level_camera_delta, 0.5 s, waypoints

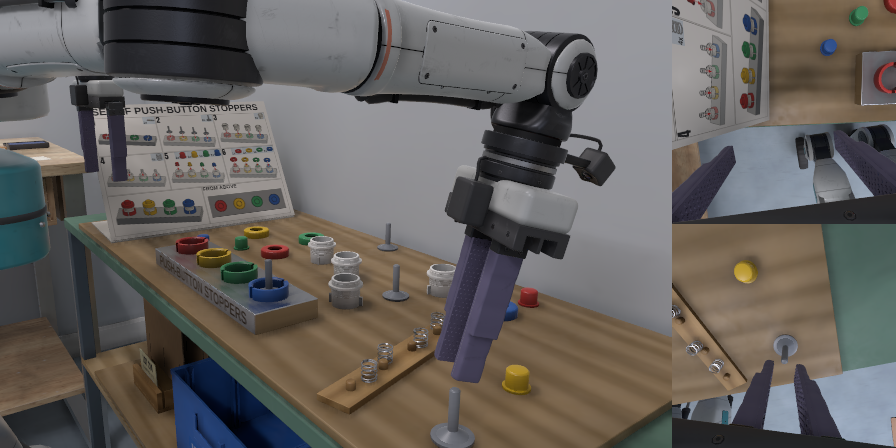R 112 249 491, -24 97 -5, 23 0 -97, 27. L -438 179 1118, 0 100 0, 67 0 -75, 128. Base. Camera 344, 0 25 97, 100 0 0

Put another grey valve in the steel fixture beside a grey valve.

R501540501500500499500 L500500500 B500500500
